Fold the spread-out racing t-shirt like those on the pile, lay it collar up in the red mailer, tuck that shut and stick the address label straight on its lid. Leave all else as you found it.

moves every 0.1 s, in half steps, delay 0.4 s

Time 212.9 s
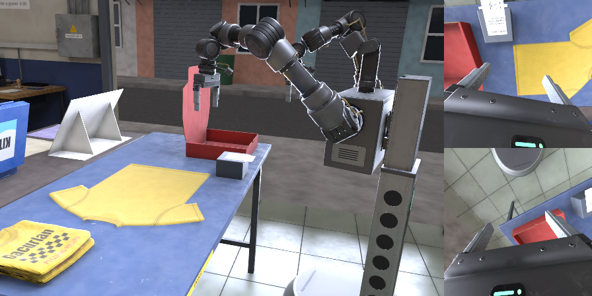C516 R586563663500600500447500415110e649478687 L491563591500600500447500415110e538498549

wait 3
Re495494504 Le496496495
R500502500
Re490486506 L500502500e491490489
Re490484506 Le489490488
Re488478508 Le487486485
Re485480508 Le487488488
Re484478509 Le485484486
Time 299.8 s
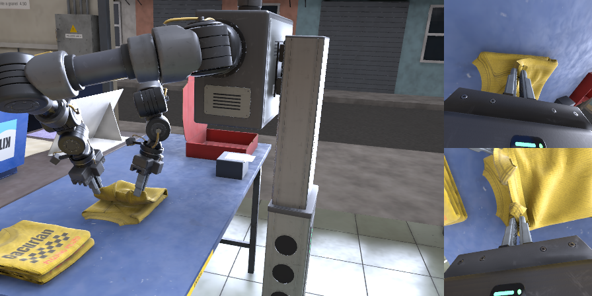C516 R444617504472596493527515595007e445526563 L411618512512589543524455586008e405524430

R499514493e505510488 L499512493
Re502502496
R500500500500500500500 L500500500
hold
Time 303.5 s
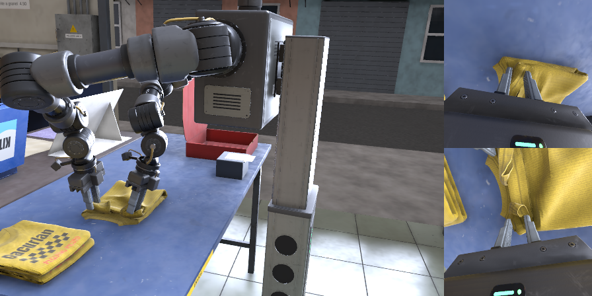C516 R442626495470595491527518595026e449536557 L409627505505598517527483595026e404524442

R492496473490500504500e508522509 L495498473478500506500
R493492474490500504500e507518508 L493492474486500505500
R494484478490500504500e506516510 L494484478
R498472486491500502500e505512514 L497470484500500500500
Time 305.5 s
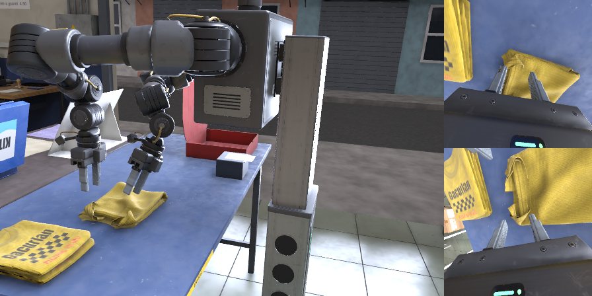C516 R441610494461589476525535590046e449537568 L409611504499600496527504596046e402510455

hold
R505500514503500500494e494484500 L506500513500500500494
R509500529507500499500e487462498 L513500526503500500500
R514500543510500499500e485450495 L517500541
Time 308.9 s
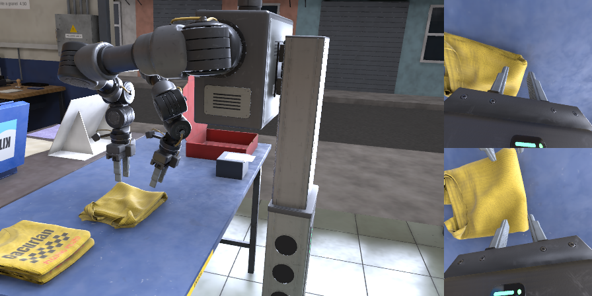C516 R453618531467594507527502596041e444520566 L422618542499600498527502596043e413519491

R500526500494500502500e511536530 L499526498496500501500
R500516500e509528522 L499516498
L500508500498500501500
L500500500
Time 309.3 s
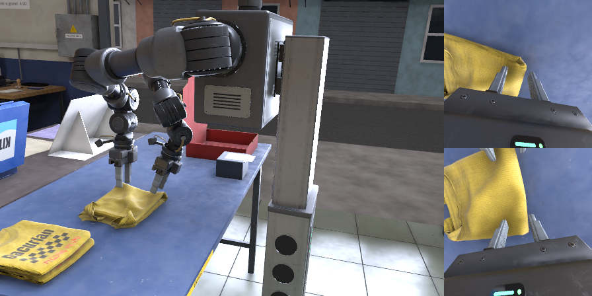C516 R453624532465594501527509596044e445527572 L422625542498600491527509596044e418524498

hold
hold
hold
hold
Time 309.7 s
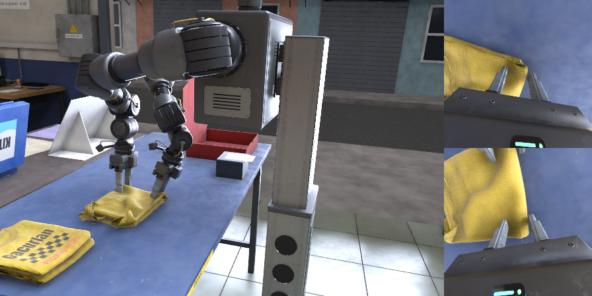C516 R453628532464593499527512596044e447532577 L422629542497599489527512596044e420527500

hold
L500502500
R502502499
L500504500
R500504500
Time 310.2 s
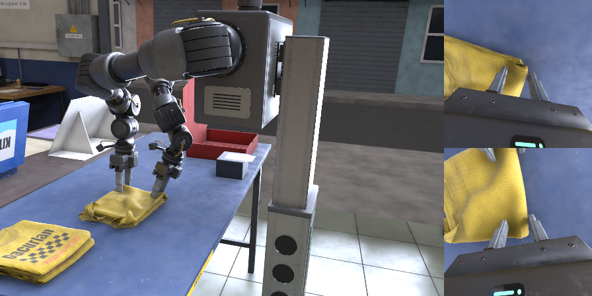C516 R453628532464593499527512596044e447532577 L422629542497599489527512596044e420527500

L501504502
R500504500
L500502500
R500502500 L499502498
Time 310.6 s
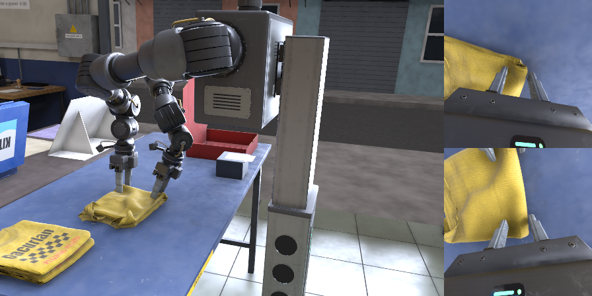C516 R453628532464593499527512596044e447532576 L422629542497599489527512596044e420527500

R500502500 L502504499
L502504499
R500502500
R500502500 L500502500
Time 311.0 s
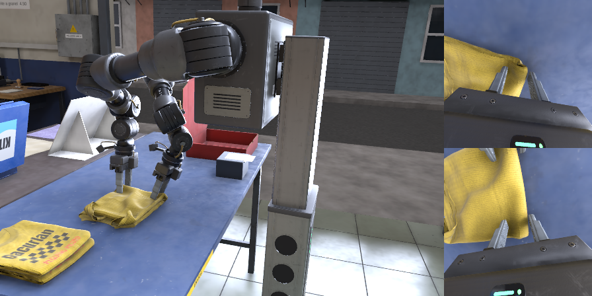C516 R453629532464593499527512596044e447533577 L422630542497599489527512596044e420527500

hold
hold
hold
hold
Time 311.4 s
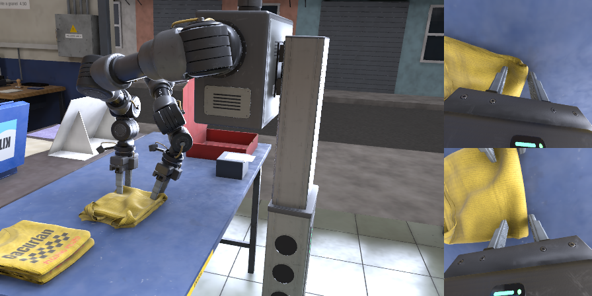C516 R453629532464593499527512596044e447533577 L422630542497599489527512596044e420528500

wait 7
R500502500 L500502500
hold
R500502500500500500494 L500502500500500500495
R501500502 L501502502
R501500504500500500489 L503502503500500500492
R501500504 L501502504
R501502504500500500493 L501502504500500500493
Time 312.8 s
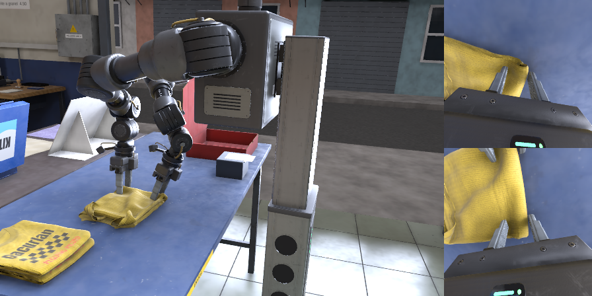C516 R453630532464593499527512596044e447534577 L422631542497599489527512596044e420528500

R502502506 L502502506
R502502506500500500494 L502502506500500500494
R501500504 L501502507
R501502504502500499495 L500502506500500500494
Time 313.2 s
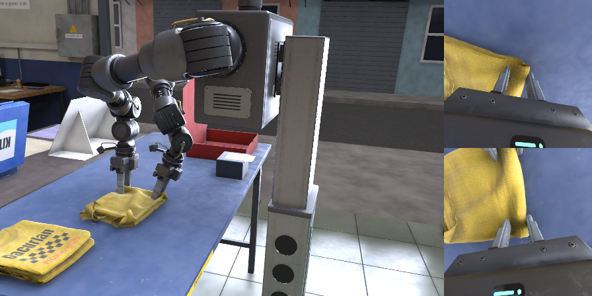C516 R453630532464593499527512596034e447534578 L423631543497599488527512596034e421528500

R500502506 L501502504
R501502504500500500494 L501502504502500499493
R501500504 L502502506
R502502506500500500496 L500502506500500500495
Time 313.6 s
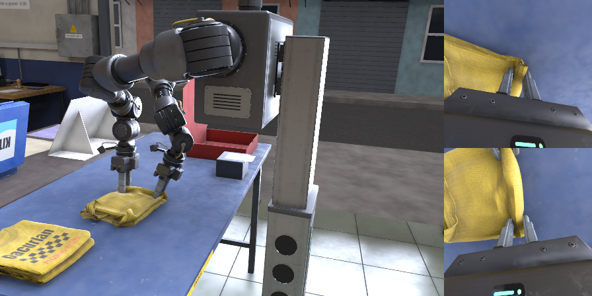C516 R453630533463593498527512596021e448534578 L423631544497599488527512596022e422528502

L500504506
L500502503
hold
hold
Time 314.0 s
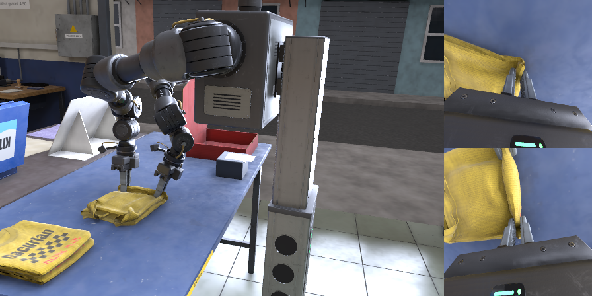C516 R454630534464593499527512596011e448534579 L423631544497599488527512596012e422528502

L498504501
hold
hold
hold
hold
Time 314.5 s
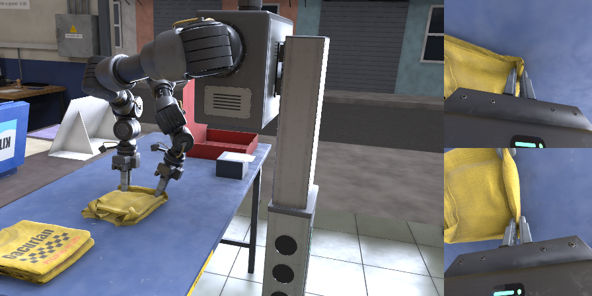C516 R454630534464593499527512596008e448534579 L423631545497599488527512595009e423528503

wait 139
R500494500499502498500 L500492500
R500484500497502500500 L499484498501502502500
R499474498496502501500 L497474497
R499468496496502501500 L497468497500504500500
R499462496496504501500 L499462496500504500500
R499458496496504501500 L499458493500504500500
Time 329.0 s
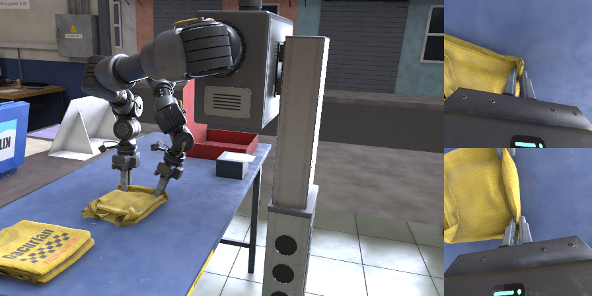C516 R454629535464593499528512595008e448534580 L423630545497599488527512595009e423528503

R500456494494504500500 L498456494
R498456494493502501500 L496456493502502499500
R498456494493500501500 L496454493503500500500
R498456494493498504500 L496454493503498500500e485452486
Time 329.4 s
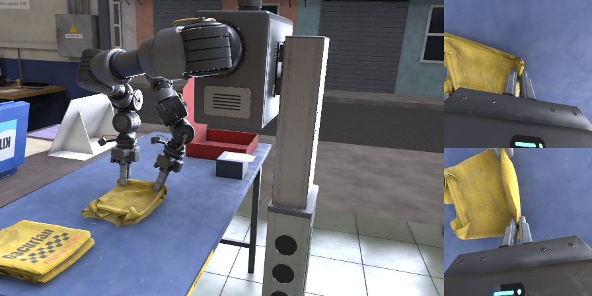C516 R453622534463593496529516594008e446529580 L423623544496599488529512595009e420524501

R498456494493496504500 L498456491502496499500e489446491
R498458494491496502500 L498456491502498499500
R498462494493498501500 L498460491502498499500
R496466495494498502500 L496466493502498499500
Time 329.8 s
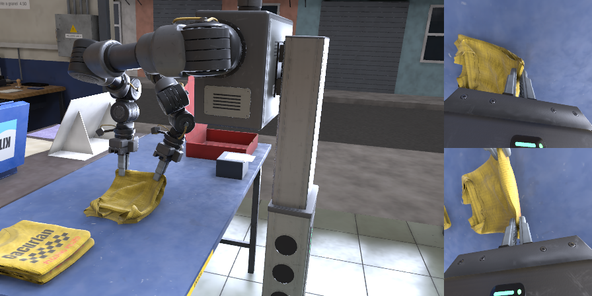C516 R453613533463592492530520593008e445522581 L422614543496599490530511595009e417517498

R497472497496498501500e498464501 L496472493502498499500
R499478496496498501500e497464500 L498478494502498499500
R500486497 L499486496
hold
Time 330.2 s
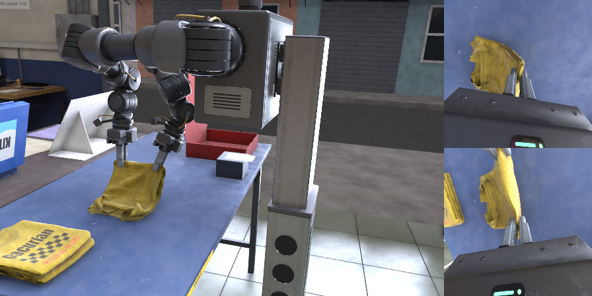C516 R452605532461591487528525593008e444515583 L422605541497600491528509595009e414508495

L500500500
hold
hold
hold
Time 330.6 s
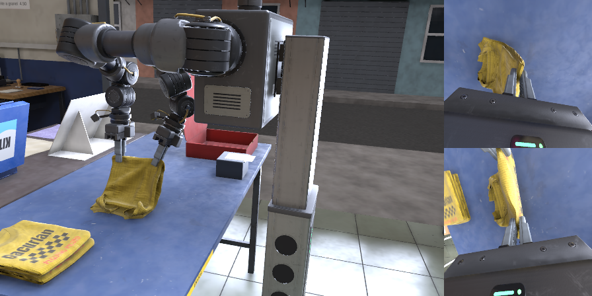C516 R452601531460590484526528592008e444509583 L421602540497600492527508596009e413505493

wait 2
R500498500 L500496500
R500488500e500488500 L500486500e500486500
R500472500e500472500 L500472500e500470500
R502456499e500456497 L500456500e499458498
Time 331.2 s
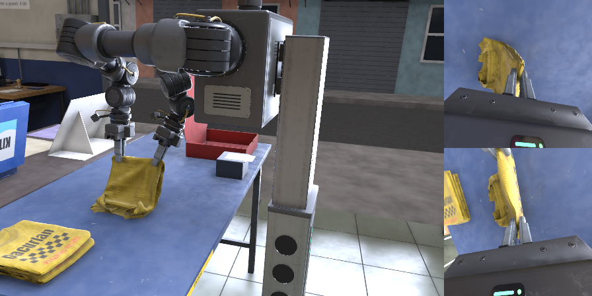C516 R452601531460590484526528592008e444509583 L421602540498600492527508596009e413505493

R502450499e500450497 L502450499e499454498
R502452499e499452498 L500454500e499456498
R500458500e500458500 L500460500e500460503
R500460500e500460500 L500460500e500460500
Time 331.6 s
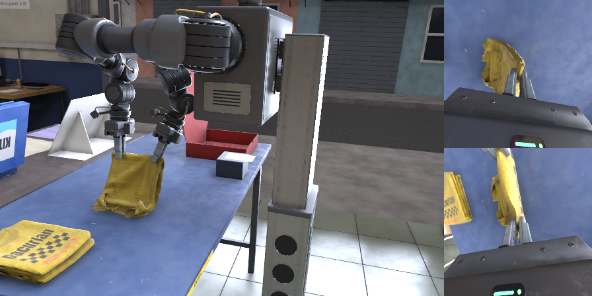C516 R452597531460591484526528592008e444506583 L421598540498600492527508596009e413502493

R500460500e500460500 L500458500e500458500
R501460502e501460502 L500458500e500460500
R503458500e501460502 L500458500e500458500
R502456499e500458500 L501456502e500456500
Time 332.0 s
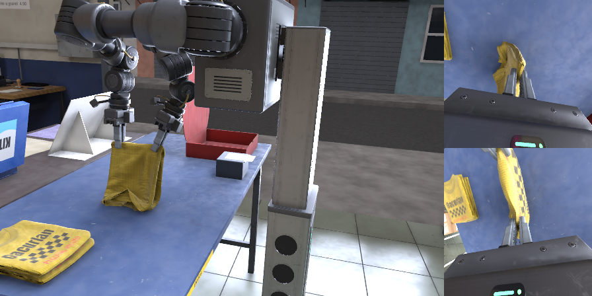C516 R452588531460590484526528592008e444497583 L421589540498600492527508596009e413493492

R500458500e498458501 L501458502e500460503
R500464500e500466503 L500464500e500462500
R500476500e501478504 L500476500e501472502
hold
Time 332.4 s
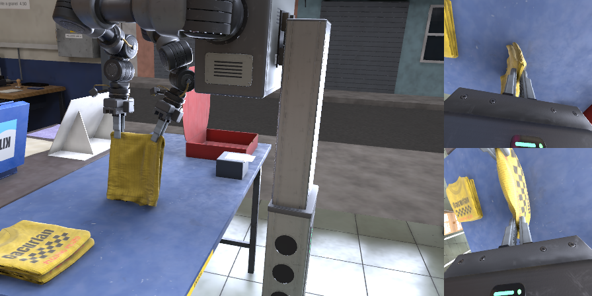C516 R452579531460590484526528592008e444488583 L421580540498600492527508596009e413485492

hold
hold
hold
hold
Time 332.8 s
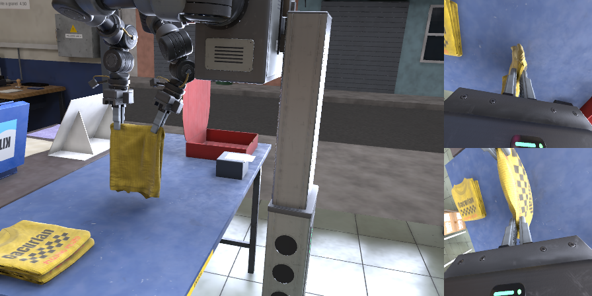C516 R452573531460590484526528592008e444481583 L421574540498600492527508596009e413477493

hold
hold
hold
hold
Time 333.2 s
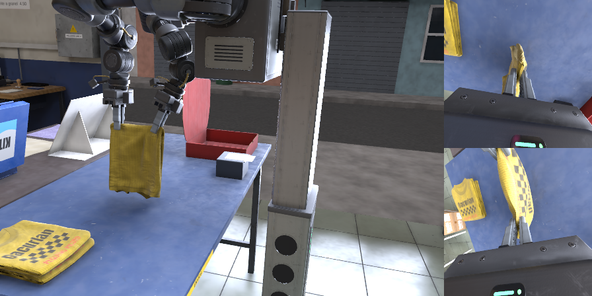C516 R452573531460590484526528592008e444481583 L421574540498600492527508596009e413477493

hold
hold
hold
hold
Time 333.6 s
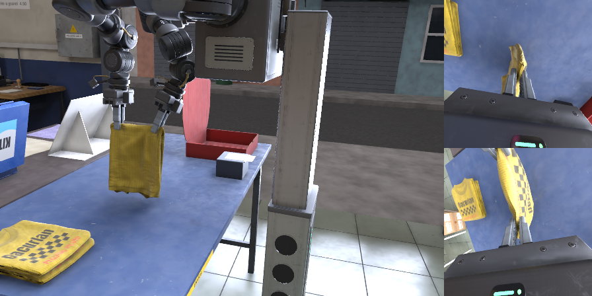C516 R452573531460590484526528592008e444481583 L421574540498600492527508596009e413477493

hold
hold
hold
hold
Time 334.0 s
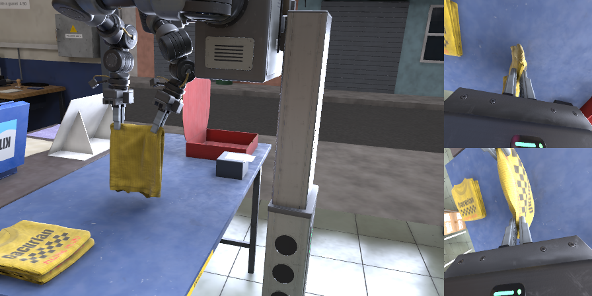C516 R452573531460590484526528592008e444481583 L421574540498600492527508596009e413477493

hold
hold
hold
hold
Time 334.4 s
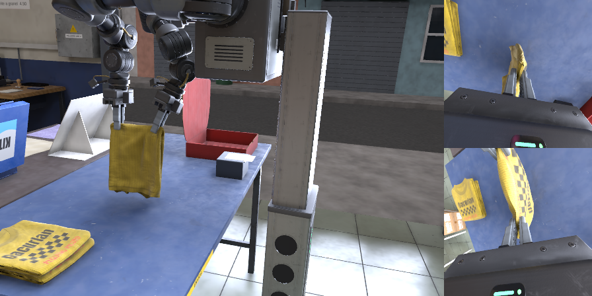C516 R452573531460590484526528592008e444481583 L421574540498600492527508596009e413477493

hold
hold
hold
R501494502500498500500 L499494498500498500500
R500488503502494499500 L499490496503494500500e500480494
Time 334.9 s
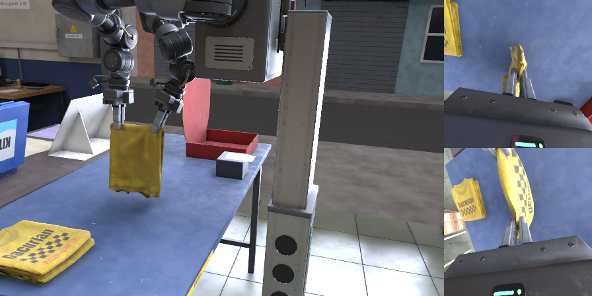C516 R452573531460590484526528592008e444481583 L421574540498600492527508596009e413477493

R501482504503492500500 L498484494503492500500e498474494
R501480504503490500500 L498482494503490500500e496476490
R501478504503490500500 L498478494502490499500e495480491
R502482506504488499500 L499482493502488499500
R499476508504486499500 L498478494503488500500
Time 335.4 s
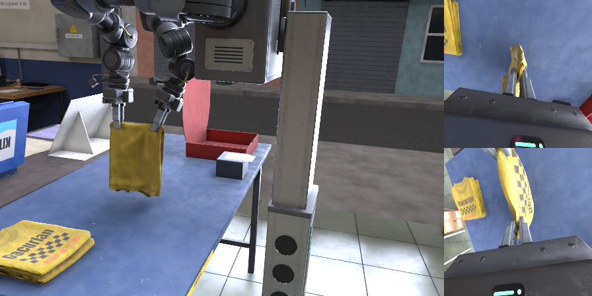C516 R452572532461591484524527593008e444480584 L421573540498600493525507597009e413475492

R501480507504486499500 L499482493503486500500
R499476508506486500500 L496478493503486500500
R499478508506484500500 L498478491503484497500
R498480510507482502500 L499480490504482499500
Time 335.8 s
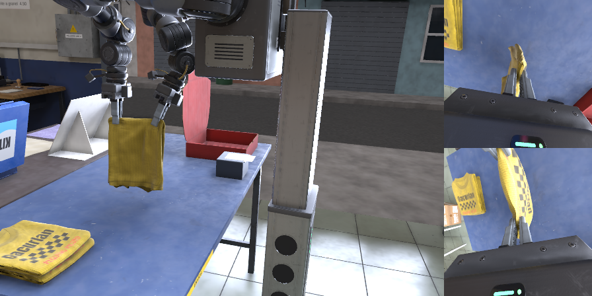C516 R452568533462591483517524596008e444476586 L420568538499600494517506598009e412471490

R499480511507480502500 L499480490503480500500
R499482511508478503500 L498482489503478500500
R498482513511476504500 L498480489504476502500
R496482514511474504500 L498482486504474502500e496478480
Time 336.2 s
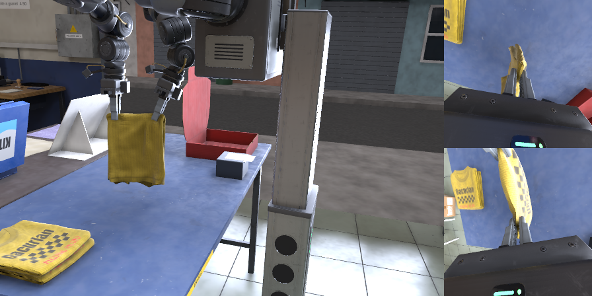C516 R452563534464592483507521598007e445472590 L420564537500600496507504600009e410469486

R496482514511474504500 L500482484504474502500e498470483
R498482515511474504500 L501482483504474502500e496472477
R496482517511474506500 L502482485504474502500
R496484517512474505500 L502484485504474499500
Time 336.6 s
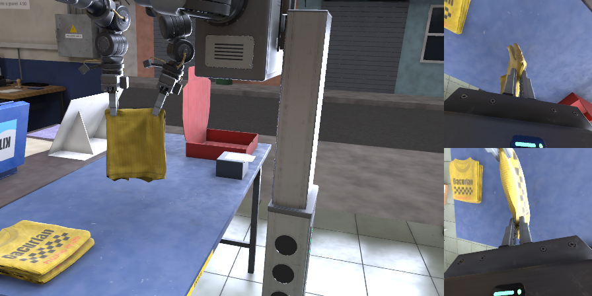C516 R452560537465592484490514599007e446468593 L420561535499600499491501600009e408468481

R495486515511474504500 L502484485504474499500
R493486514511474504500 L502484485504472502500
R493486514511474504500 L504486486504472502500
R492484515512474505500 L506486489504472502500
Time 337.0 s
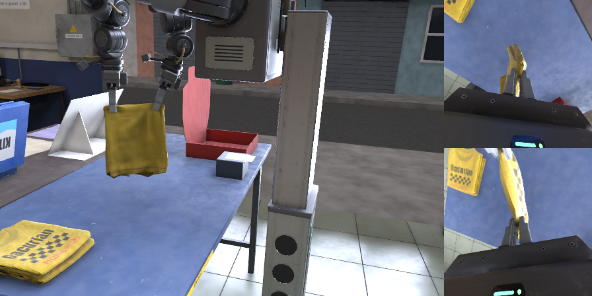C516 R451556540465592484472506596007e448465597 L420557531498600502473498596009e407463477

R492486515510472505500 L506486489504474502500
R492486512507472505500 L508486491504474502500
R491488511504472505500 L509488492503472503500
R489488509501472504500 L509488495503472503500e505476503
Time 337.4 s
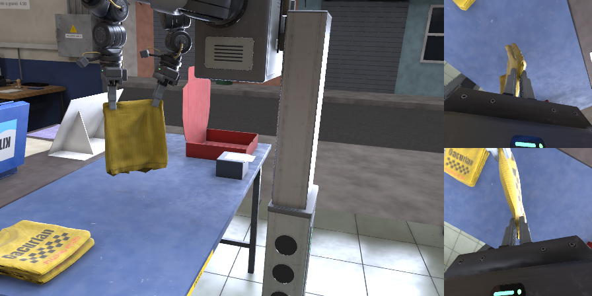C516 R449553543465593485455497589007e449462602 L420554528497600505455495589009e406462472

R488488511501472504500 L509488492503472503500e510462505
R488486511501472504500 L509486492503472503500e508468503
R489488509501472504500 L511488491503472503500e505482503
R488488508501474504500 L511488491503474503500
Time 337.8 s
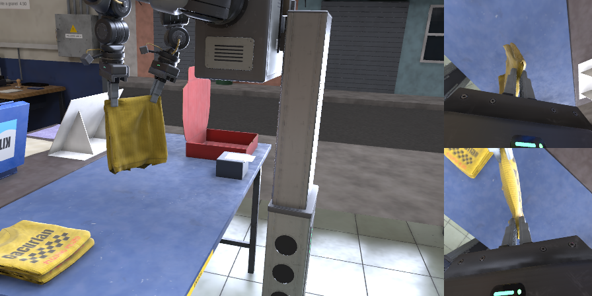C516 R447551545465592483439491578007e452462609 L422552527494600506439491579009e406461470

R488492508501476504500 L509490492503476503500
R488492508501476504500 L509492492501476502500
R489492509501476504500 L509492492501476502500
R489490509501478504500 L509492492503478503500
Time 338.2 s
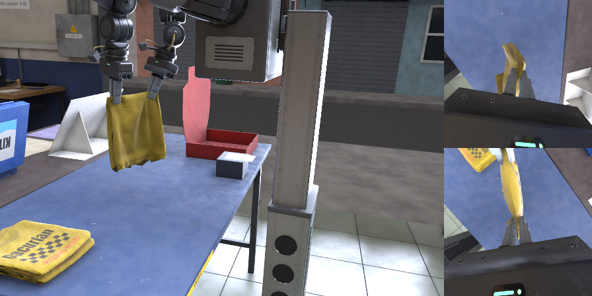C516 R445548548466591477425489565007e457464619 L424549525491599507425488565009e407455470

R489492509500480503500 L510492494503480503500
R490492506500480503500e517500522 L509492492501480502500e509482508
R490494506500482503500 L508494493500482503500e509478511
R491494505503484503500 L508494493500484503500e511476512
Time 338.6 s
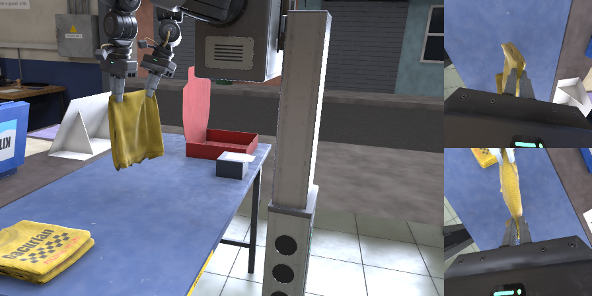C516 R442547549468591472415486552007e462467626 L426547523488599507416486552009e407453471

R492496507501486502500 L509494495501484502500e511480512
R493496504501486502500 L506496495501486502500e507486508
R494496502500488503500 L505498496501488502500e504492505
R496498501 L503498497
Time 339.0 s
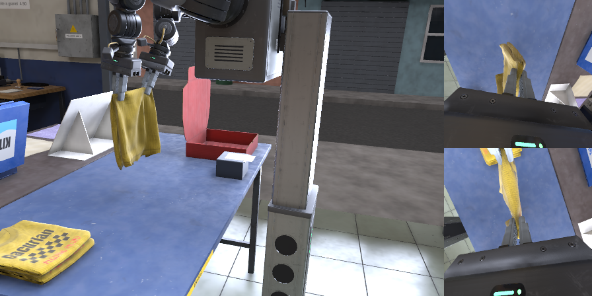C516 R440545551470590468410484540007e465467631 L427546522485599506410484540009e409450472

R498498501500498500500
hold
hold
hold
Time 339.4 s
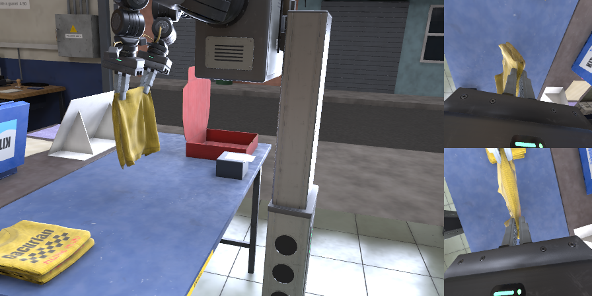C516 R439544552472590467407483532007e467468633 L428545521484599505407483532009e410447474

hold
hold
hold
hold
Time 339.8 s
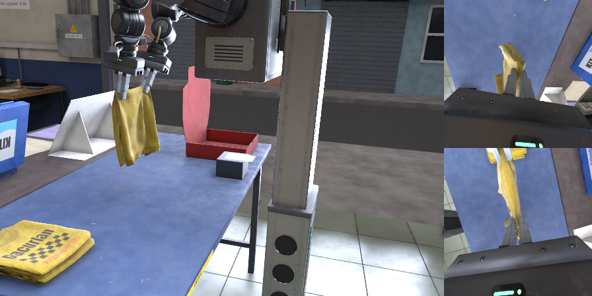C516 R439544552472590466407483531007e468468634 L429545521484598505407483531009e410447474

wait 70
B500500502
B498500507
B497500515
B495500523
B494500530
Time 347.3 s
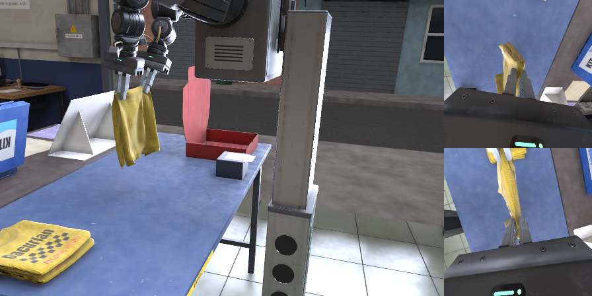C516 R439544552472590466407483531007e468468634 L429545521484599505407483531009e410447474

B492500536
R500500497 B491500542
L500498497 B489500549
B488499555
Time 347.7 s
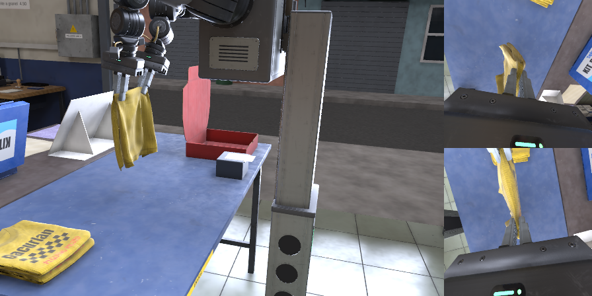C516 R438544547474590465405483526007e463468631 L429545516483599504405483526009e413447469

B487499561
R502498496 B486499564
B485499567
L502500499 B484499572
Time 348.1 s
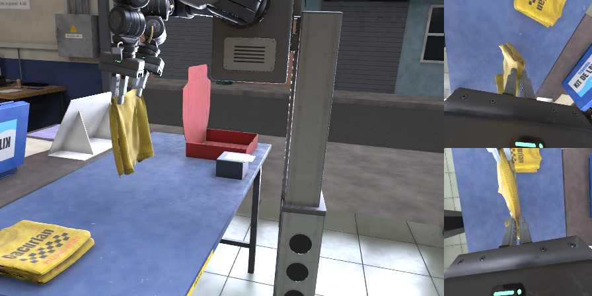C516 R437545532479590462402483513007e452468620 L433545500483599502402483513009e422447453

L503500500500498500500 B484499575
B483499579
B482499581
R502500499500498500500 B482499582
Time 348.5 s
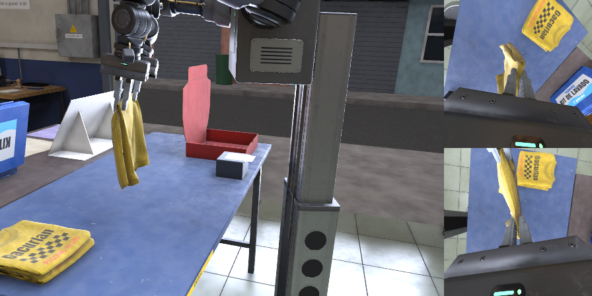C516 R439544510487590458402483493007e437468600 L442545478483599499402483493008e440447430

B482498583
B482498584
R501498502 B482498583
B482498580
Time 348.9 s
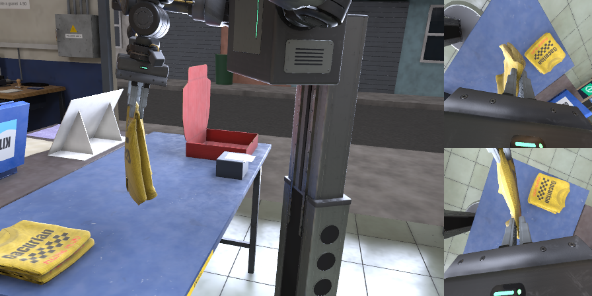C516 R448544486497590456406483470007e424468573 L458545455484599494406483469008e467447409

B483498578
B483499577
B484499573
B485499569
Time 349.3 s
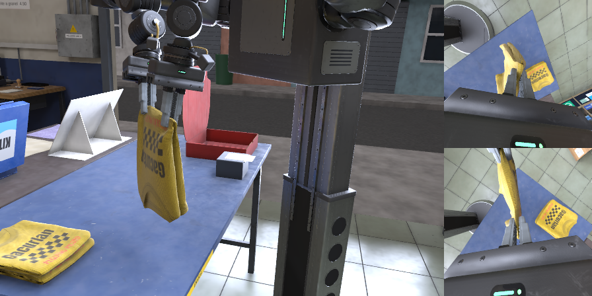C516 R463544463509590457417483446007e418468541 L481545436486599491417483446008e502447393

B485499567
B486499562
R500500503 B488499556
B490499550
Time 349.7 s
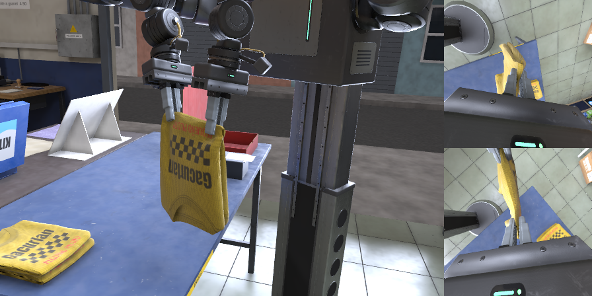C516 R479544448517590460430483431007e420468511 L502545425488599488430483431008e535447387

B491499544
B492499538
B493499531
L498500501 B494499525
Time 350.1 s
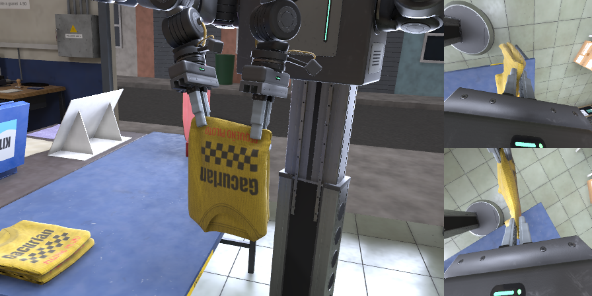C516 R499544436525590464446483418007e426468488 L526545419491599486446483418008e564447389

R498498501 B496499517
R497498503500502500500 L497500503 B498499510
B499499504
R497502500500500500500 B495499501
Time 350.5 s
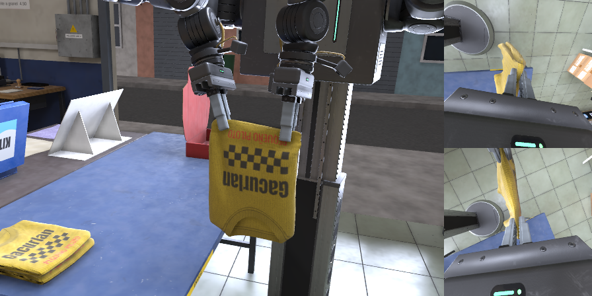C516 R510545432529590468455483412007e432468474 L538545417492599485455483412008e581447392

B488499500
B480499499
B472500496
R505494509 L507494508 B464500494
